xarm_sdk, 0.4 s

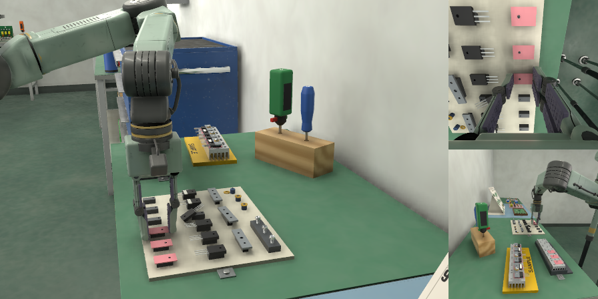R 535 -254 790, 0 0 -100, -100 -3 0, 33. Base. Camera 499 -941 1130, 20 93 -30, 98 -22 -1
arm.set_servo_cartesian([535.1, -253.9, 790.0, -180.0, 0.0, -88.3])
arm.set_gripper_position(231)
base.move(0.0, 0.0, 0.0)

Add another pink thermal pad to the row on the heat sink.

arm.set_servo_cartesian([536.9, -228.5, 832.6, -180.0, 0.0, -88.3])
arm.set_gripper_position(211)
